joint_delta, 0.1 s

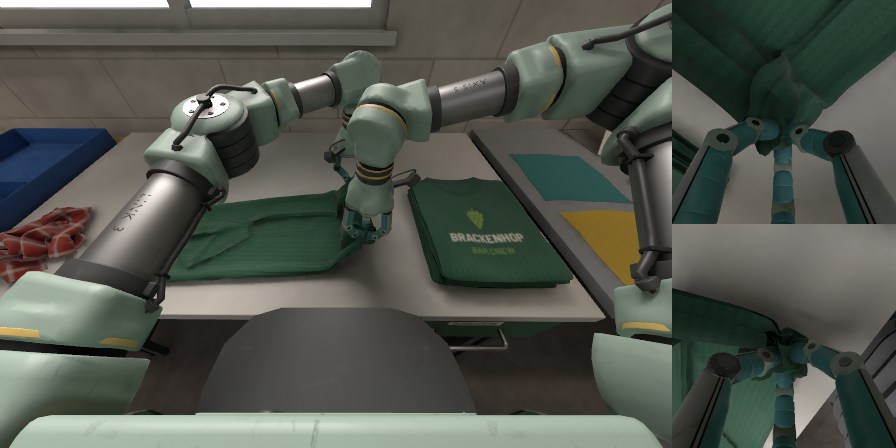R joints 115 22 -109 115 -97 87 69, 414 -64 917, 0 0 -100, -99 15 0, 5, tips 0 -8 145, 10 6 145, -9 6 145. L joints 98 -4 -93 50 136 -113 -8, 592 -44 916, 0 0 -100, 16 99 0, 4, tips 0 6 146, 10 -7 145, -9 -7 146. Torso joints 263. Base. Head 0 49. Camera 105 -1 1296, 66 0 -75, 0 -100 0

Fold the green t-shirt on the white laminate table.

R529493519480531529472533t500530477i464479465m535478464 L529503506490537465508538t500467474i465522465m537523462 B500500500
